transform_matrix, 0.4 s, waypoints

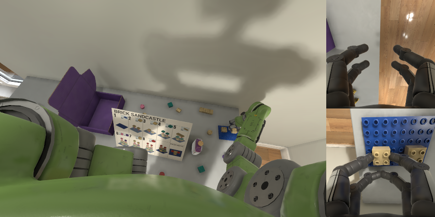R 461 -407 30, 0 1 -100, -6 100 1, 24, tips 19 -19 146, 18 22 146, -18 5 141, -18 -5 141. L 36 505 221, 0 0 -100, -100 0 0, 46, tips 18 31 147, 18 -31 147, -18 -31 147, -18 31 147. Base. Camera 93 11 876, 45 8 -89, 17 -98 0
right matrix: -0.998 -0.063 -0.004 0.461 -0.063 0.998 0.009 -0.407 0.003 0.009 -1.000 0.030; gripper: 0.024; thumb: 0.019 -0.019 0.146; index: 0.018 0.022 0.146; middle: -0.018 0.005 0.141; ring: -0.018 -0.005 0.141
left matrix: -0.002 -1.000 -0.001 0.036 -1.000 0.002 0.000 0.505 0.000 0.001 -1.000 0.221; gripper: 0.046; thumb: 0.018 0.031 0.147; index: 0.018 -0.031 0.147; middle: -0.018 -0.031 0.147; ring: -0.018 0.031 0.147
base: 0.000 0.000 0.000

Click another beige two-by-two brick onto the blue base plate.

right matrix: -0.998 -0.064 -0.004 0.457 -0.064 0.998 0.010 -0.404 0.003 0.010 -1.000 0.013; gripper: 0.010; thumb: 0.019 0.014 0.129; index: 0.018 -0.024 0.118; middle: -0.018 -0.022 0.123; ring: -0.018 0.022 0.123
left matrix: -0.002 -1.000 0.000 0.035 -1.000 0.002 0.000 0.506 0.000 0.000 -1.000 0.221; thumb: 0.018 0.030 0.146
